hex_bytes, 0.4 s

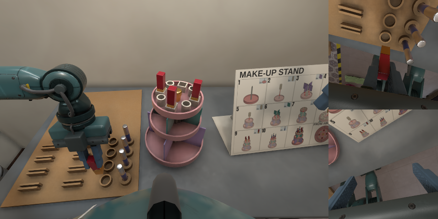R 351 179 191, 1 100 -1, 99 -1 -16, 110. L -179 358 170, 2 95 -30, 99 1 10, 18. Base. Camera 498, 0 70 71, 100 0 0

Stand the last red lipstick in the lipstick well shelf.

8008008008008008000007AE93E4497898046A6FF6800800800
